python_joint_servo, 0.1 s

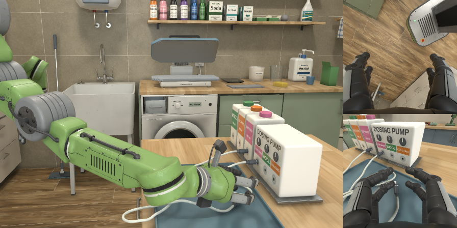R joints 98 17 41 24 94 -79 22, 211 -820 68, 81 -47 -34, -50 -86 0, 25, tips 18 -21 146, 18 20 146, -18 20 146, -18 -20 146. L joints -40 -8 45 80 107 163 116, 385 -57 35, 0 0 -100, -86 51 0, 126, tips 18 74 147, 18 -74 147, -18 -74 147, -18 74 147. Torso joints 748. Base. Camera -430 -879 400, 91 34 -26, 35 -94 1
right.servo_j([1.717, 0.297, 0.710, 0.420, 1.643, -1.376, 0.381])
right.gripper.move(0.025)
right.move_thumb(0.018, -0.021, 0.146)
right.move_index(0.018, 0.020, 0.146)
right.move_middle(-0.018, 0.020, 0.146)
right.move_ring(-0.018, -0.020, 0.146)
left.servo_j([-0.692, -0.134, 0.791, 1.399, 1.868, 2.840, 2.018])
left.gripper.move(0.126)
left.move_thumb(0.018, 0.074, 0.147)
left.move_index(0.018, -0.074, 0.147)
left.move_middle(-0.018, -0.074, 0.147)
left.move_ring(-0.018, 0.074, 0.147)
torso.move(0.748)
base.move(0.000, 0.000, 0.000)

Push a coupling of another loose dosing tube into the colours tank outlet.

right.servo_j([1.732, 0.479, 0.534, 0.321, 1.709, -1.492, 0.288])
right.gripper.move(0.017)
right.move_thumb(0.018, -0.017, 0.145)
right.move_index(0.018, 0.014, 0.144)
right.move_middle(-0.018, 0.014, 0.145)
right.move_ring(-0.018, -0.015, 0.145)
